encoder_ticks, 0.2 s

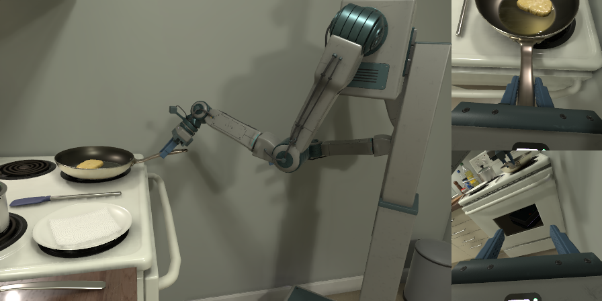R joints -26 6 103 88 -50 103, 376 -117 903, 59 77 -25, 70 -64 -32, 80. L joints 19 -7 89 -35 -76 41, 671 285 986, 49 46 -74, 67 -74 -2, 27. Torso joints 931. Camera -90 1184 1363, 46 -84 -29, -86 -50 5
1748,2118,3222,3050,1484,3225,80,2259,1971,3060,1648,1184,2518,27,931

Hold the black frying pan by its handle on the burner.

1860,2049,3050,3105,1314,3294,72,2294,1944,3004,1595,1175,2583,56,931
